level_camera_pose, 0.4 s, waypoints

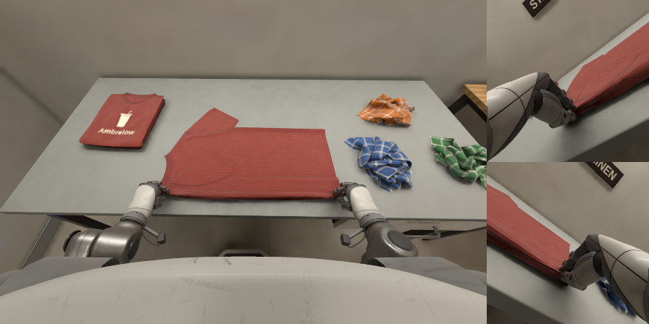R 336 605 252, 0 88 48, 1 -48 88, 0, tips 17 41 134, 26 54 136, 9 55 136, -11 51 132. L -283 607 258, 0 88 48, -1 48 -88, 1, tips 16 -38 135, 25 -54 136, 8 -56 138, -11 -52 132. Base. Head 0 57. Camera 1434, 0 84 54, 100 0 0
R584651313500588548501452588000t500500500i500500500m500500500r500500500 L429652314500588548499548412001t500500500i500500500m500500500r500500500 B500500500 E500500

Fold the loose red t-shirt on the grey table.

R584651313500588547501453588000t506545474i492474486m496485491r500501500 L429652315500588548499548412000t507451472i493526486m497519489
